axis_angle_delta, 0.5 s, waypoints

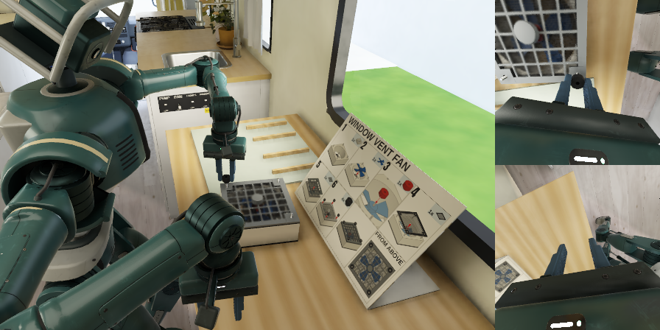R 294 -397 1028, 0 2 -100, -100 2 0, 43. L 355 59 971, 0 -1 -100, -96 28 0, 24. Base. Camera 281 -722 1543, 14 81 -56, 99 -17 0

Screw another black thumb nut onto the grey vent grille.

right position: 0.0 0.0 0.0
left position: -0.1 -0.1 -1.3; rotation: 0.60 -0.42 -0.68 0.8; gripper: 1.4
base: 0.0 0.1 0.0
